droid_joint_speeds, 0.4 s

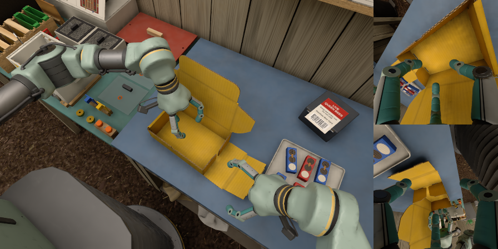R joints 73 68 -77 114 -98 77 73, 438 -250 923, 7 52 -85, -60 70 38, 108, tips 0 -62 146, 54 31 147, -54 31 146. L joints 75 18 -73 90 -128 103 120, 511 -18 908, -4 -32 -95, 10 94 -32, 63, tips 0 40 146, 34 -20 146, -34 -20 147. Torso joints 343. Base. Camera 265 -237 1524, 35 31 -88, 58 -81 -5

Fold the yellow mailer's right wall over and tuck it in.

[-0.45, -0.02, 0.08, -0.34, 0.50, -0.40, 0.81, 0.24, 0.000, 0.000, 0.000, 0.000, 0.000, 0.000, 0.000, 0.000, 0.000, -0.35, 0.03, 0.10, -0.09, 0.03, -0.35, -0.11, 0.55, 0.000, 0.000, 0.000, 0.000, 0.000, 0.000, 0.000, 0.000, 0.000, 0.000, 0.000, 0.000, 0.000]
